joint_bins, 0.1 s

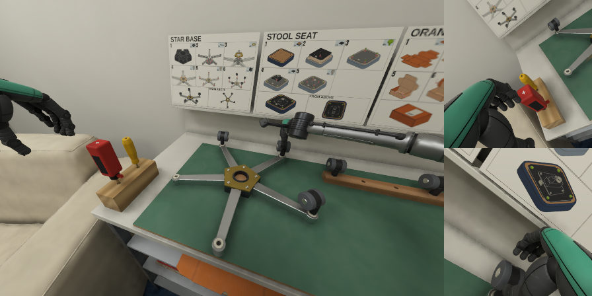R joints 113 43 -108 83 38 -55 83, 745 -259 122, 38 -11 -92, 87 -29 39, 49, tips 15 11 124, 22 75 126, 4 76 126, -12 79 122, -28 70 109. L joints 134 88 -87 112 96 -86 15, 461 365 283, -1 -1 -100, -98 20 1, 62, tips 15 -8 124, 21 -85 126, 4 -85 125, -12 -86 122, -27 -88 109. Torso joints 171. Base. Head 0 20. Camera 192 0 433, 84 0 -54, 0 -100 0

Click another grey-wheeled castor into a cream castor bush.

128 128 128 129 128 128 128 170 128 126 128 128 131 128 128 132 128 128 132 128 128 133 128 128 128 128 128 128 128 128 164 128 128 128 128 128 128 128 128 128 128 128 128 128 128 128 128 128 128 128 128 128
